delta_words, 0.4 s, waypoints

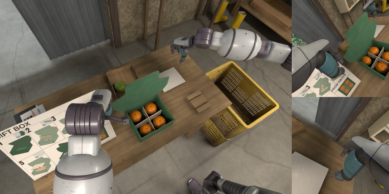R 235 800 748, 1 100 0, -51 1 86, 42, tips 21 15 153, 21 101 154, 9 54 92. L -125 635 282, 0 100 1, 11 1 -99, 14, tips 22 -41 153, 30 -75 154, 6 -75 155. Base. Camera 910, 4 87 49, 100 -5 0

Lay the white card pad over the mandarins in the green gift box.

R near 1 ccw 1 open 1t500500500i500501500m500500500 L right 1 open 1t500500500i501500499m500500501 B495507500
